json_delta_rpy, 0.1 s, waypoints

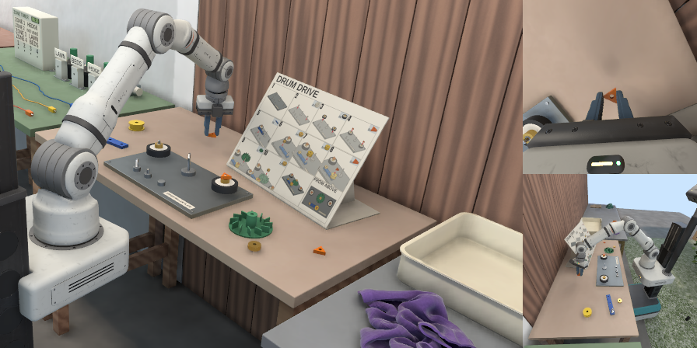R 722 109 54, 12 14 -98, 78 -63 1, 23. Camera -731 -1004 706, 78 49 -39, 56 -82 11

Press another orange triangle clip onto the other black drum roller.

{"arm": {"position": {"x": -53.8, "y": 14.3, "z": 14.8}, "rotation": {"roll": 0.2, "pitch": 0.5, "yaw": 8.3}, "grip": 0.00}}
